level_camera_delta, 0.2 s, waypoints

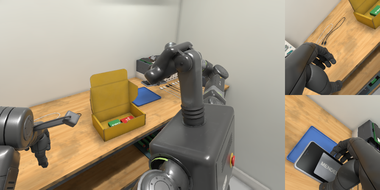R 77 407 947, 0 100 0, -58 -1 82, 67, tips 16 2 125, 21 84 125, 4 84 125, -12 82 121, -28 88 110. L -255 369 335, -3 100 7, 41 8 -91, 40, tips 15 -19 125, 21 -74 125, 4 -75 126, -13 -75 122, -27 -77 109. Base. Camera 1384, 1 47 88, 100 -3 0

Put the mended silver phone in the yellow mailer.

R502465457499501499486t500522499i500487499m500494499r500498500l500501500 L500500500500500501501t500500500i500500500r500500500l500500500 B499500500
